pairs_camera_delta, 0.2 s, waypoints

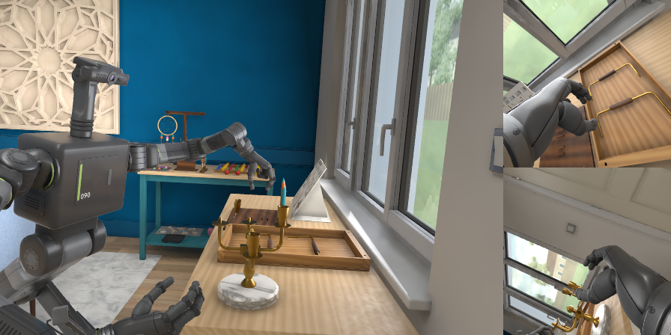R -134 228 701, 46 -50 73, 86 6 -50, 50, tips 15 14 125, 24 79 125, 6 79 125, -10 40 66, -21 39 59. L 32 73 1393, -5 99 15, -100 -4 -8, 41, tips 15 -19 124, 23 -75 125, 7 -74 125, -10 -40 66, -21 -39 60. Base. Camera 499, 5 -99 -14

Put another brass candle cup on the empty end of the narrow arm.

R: position x=+0 y=+0 z=+0 grip=-1 thumb thumb_x=+0 thumb_y=+0 thumb_z=+0 index index_x=+0 index_y=+0 index_z=+0 middle middle_x=+0 middle_y=+0 middle_z=+0 ring ring_x=+0 ring_y=+1 ring_z=+0 little little_x=+0 little_y=+0 little_z=+0 | L: position x=-14 y=+8 z=+58 rotation rx=+0.2 ry=-5.2 rz=-0.6 grip=-1 thumb thumb_x=+0 thumb_y=+0 thumb_z=+0 index index_x=+0 index_y=+0 index_z=+0 middle middle_x=+0 middle_y=+1 middle_z=+0 ring ring_x=+0 ring_y=+0 ring_z=+0 little little_x=+0 little_y=+0 little_z=+0 | base forward=+0 left=+0 turn_left=+0.0
